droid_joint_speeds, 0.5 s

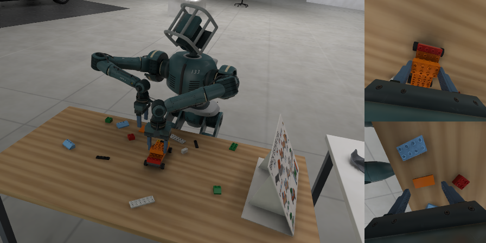R joints 101 47 -107 136 89 -79 -10, 302 -148 56, 0 0 -100, 99 15 0, 79. L joints 110 15 -120 81 -66 71 69, 511 62 81, 0 0 -100, 21 -98 0, 63. Torso joints 231. Base. Camera 1407 548 828, -80 -33 -50, -42 90 7

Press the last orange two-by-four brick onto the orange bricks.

[0.00, 0.00, 0.00, 0.00, 0.00, 0.00, 0.00, 0.28, -0.05, -0.02, -0.02, -0.02, -0.03, -0.04, 0.01, 0.52, 0.000, 0.000, 0.000, 0.000]
